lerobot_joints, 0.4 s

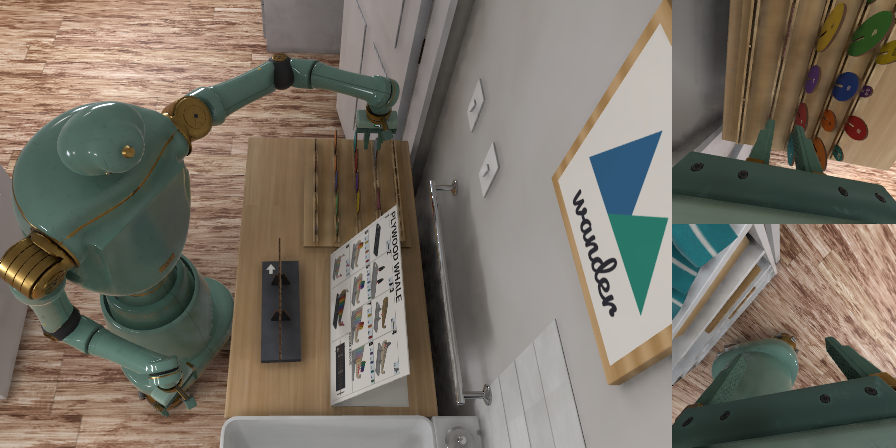R joints -4 5 -8 106 39 -111 45, 320 -221 610, 0 0 -100, 0 -100 0, 110. L joints 56 79 -36 79 124 -123 -19, 438 594 943, 0 -1 -100, -84 -54 1, 26. Torso joints 270. Base. Camera 842 -410 2200, -24 48 -85, 85 52 5
{"right_j1.pos": -4.2, "right_j2.pos": 4.8, "right_j3.pos": -7.8, "right_j4.pos": 106.5, "right_j5.pos": 38.7, "right_j6.pos": -111.3, "right_j7.pos": 45.1, "right_grip.pos": 100, "left_j1.pos": 56.2, "left_j2.pos": 78.7, "left_j3.pos": -35.6, "left_j4.pos": 78.5, "left_j5.pos": 123.6, "left_j6.pos": -123.2, "left_j7.pos": -19.4, "left_grip.pos": 24, "t1.pos": 270.3, "forward.pos": 0.0, "left.pos": 0.0, "turn_left.pos": 0.0}

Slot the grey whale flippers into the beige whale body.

{"right_j1.pos": -4.2, "right_j2.pos": 4.8, "right_j3.pos": -7.8, "right_j4.pos": 106.5, "right_j5.pos": 38.7, "right_j6.pos": -111.4, "right_j7.pos": 45.1, "right_grip.pos": 100, "left_j1.pos": 54.4, "left_j2.pos": 76.2, "left_j3.pos": -33.8, "left_j4.pos": 68.2, "left_j5.pos": 116.7, "left_j6.pos": -118.7, "left_j7.pos": -31.3, "left_grip.pos": 24, "t1.pos": 270.3, "forward.pos": 0.0, "left.pos": 0.2, "turn_left.pos": 0.0}
